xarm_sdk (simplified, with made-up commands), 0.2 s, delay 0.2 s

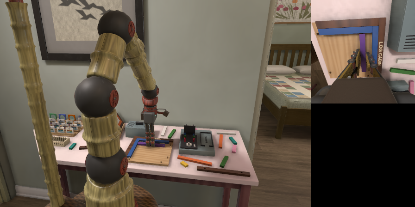R 462 65 36, -1 0 -100, 97 25 -1, 17. Base. Camera -419 -391 596, 85 41 -33, 43 -90 -1
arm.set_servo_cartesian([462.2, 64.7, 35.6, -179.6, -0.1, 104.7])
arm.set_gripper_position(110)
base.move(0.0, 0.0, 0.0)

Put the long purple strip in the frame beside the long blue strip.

arm.set_servo_cartesian([462.2, 64.9, 35.0, -179.8, -0.3, 104.7])
arm.set_gripper_position(214)
base.move(0.2, 0.0, 0.0)
